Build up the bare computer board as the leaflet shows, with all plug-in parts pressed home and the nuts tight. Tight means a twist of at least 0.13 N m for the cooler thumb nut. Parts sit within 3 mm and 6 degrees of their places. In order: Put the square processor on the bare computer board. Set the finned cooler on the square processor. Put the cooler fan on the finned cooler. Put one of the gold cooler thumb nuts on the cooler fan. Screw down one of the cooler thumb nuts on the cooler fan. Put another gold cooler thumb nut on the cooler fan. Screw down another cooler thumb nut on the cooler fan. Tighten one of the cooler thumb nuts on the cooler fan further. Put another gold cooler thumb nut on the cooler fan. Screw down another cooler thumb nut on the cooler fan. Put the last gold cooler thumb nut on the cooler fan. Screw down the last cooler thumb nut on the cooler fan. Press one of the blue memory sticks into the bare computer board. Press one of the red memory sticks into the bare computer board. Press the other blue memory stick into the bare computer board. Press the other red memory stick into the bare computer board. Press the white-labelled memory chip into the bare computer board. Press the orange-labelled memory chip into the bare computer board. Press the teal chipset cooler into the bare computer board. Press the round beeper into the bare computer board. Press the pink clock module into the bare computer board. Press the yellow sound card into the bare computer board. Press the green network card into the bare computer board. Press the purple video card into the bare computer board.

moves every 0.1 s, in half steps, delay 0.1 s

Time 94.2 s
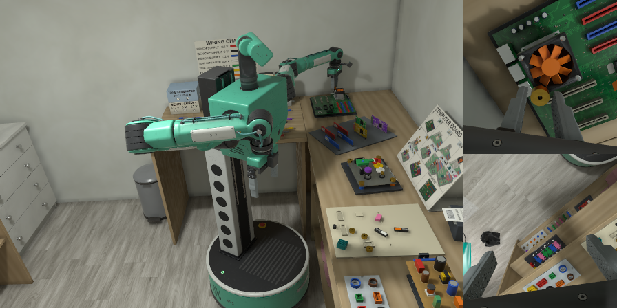C530 R507680507499600500557500582110e416635522 L637744846501600499456499410030e560690794

L498498500500382500500
L498498500500390500500
L498498500500432500500
L498498500500476500500
hold
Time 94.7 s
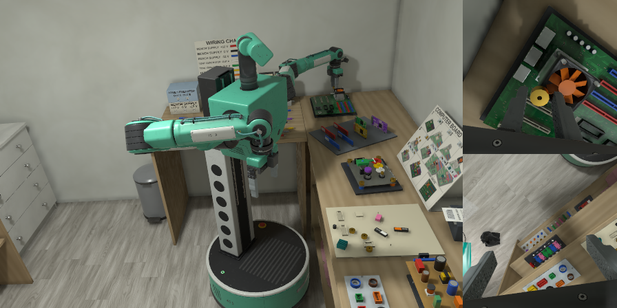C530 R507680507499600500557500582110e416635522 L637745845501600499538499408030e560691794

hold
L498498500500550498489
L498498500500598498500
L496498499502614500500e500498502
L496498499502616500496
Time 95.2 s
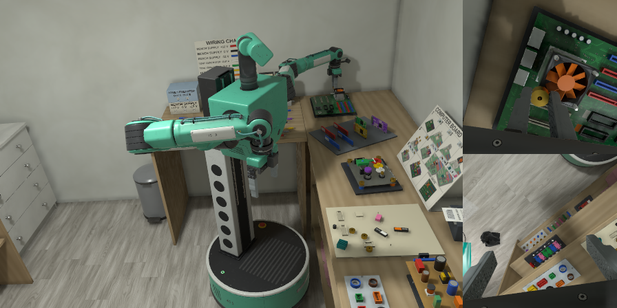C530 R506680507499600500557500582110e416635522 L638745845501600499493499400021e560691794

L496498499500616500500
L496498499500616500500
L496498499500616500500
L498498500500616500500
L498498500502616500500
